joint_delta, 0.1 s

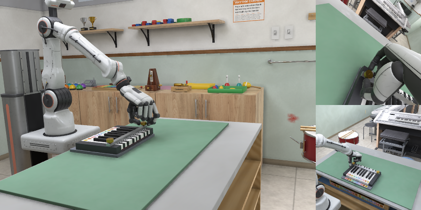R joints 2 -6 132 1 20 -12, 551 10 60, 0 0 -100, 100 0 0, 16, tips 24 40 154, 24 92 156, 9 63 95, -15 58 85, -32 58 76. Torso joints 385. Base. Camera 1200 -1173 387, -43 89 -17, 90 43 -4

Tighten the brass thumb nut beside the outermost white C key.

R498486524512459514500t500500500i500499500m499500508r500500503l501499505 B500500500
